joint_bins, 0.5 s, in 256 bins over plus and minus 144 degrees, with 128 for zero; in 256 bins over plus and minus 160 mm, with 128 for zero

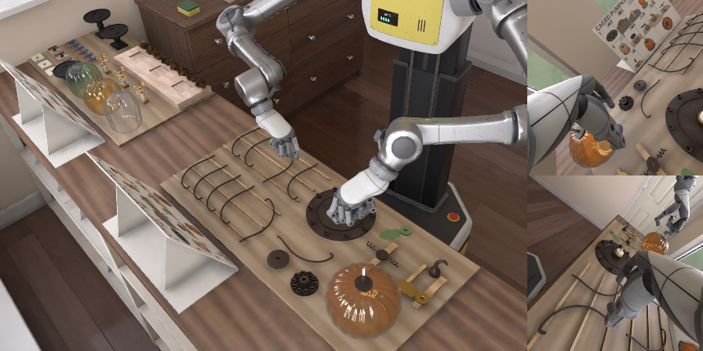R joints 34 54 -50 121 71 -57 -17, 520 -143 885, 0 2 -100, 21 98 2, 28, tips 15 20 122, 17 81 123, 7 47 80, -11 44 71. L joints 55 57 -64 108 53 -54 38, 685 192 969, -1 0 -100, -87 50 1, 22, tips 15 -24 122, 17 -77 123, 7 -47 80, -11 -43 71. Torso joints 786. Base. Camera 1386 620 1903, -51 -51 -69, -63 77 -10

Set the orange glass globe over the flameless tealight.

128 128 128 128 128 128 128 70 128 128 128 128 128 128 128 128 128 128 128 128 137 127 130 106 159 128 86 55 128 128 128 128 128 128 128 128 128 128 128 128 128 128 128 128
